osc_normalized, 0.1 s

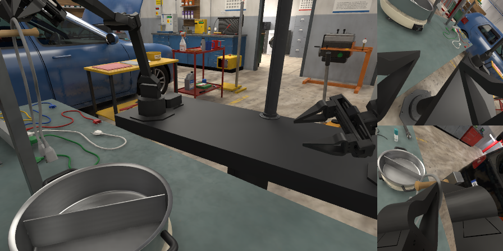R 607 -261 428, 64 59 -49, 69 -17 70, 5. L 286 215 188, 41 -86 -31, -77 -51 38, 66. Camera 818 285 419, -74 -53 -41, -58 81 -1

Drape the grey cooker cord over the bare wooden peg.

[0.011, -0.002, -0.061, 0.008, 0.008, 0.008, 0.99, 0.000, 0.000, 0.000, 0.000, 0.000, 0.000, -1.00]
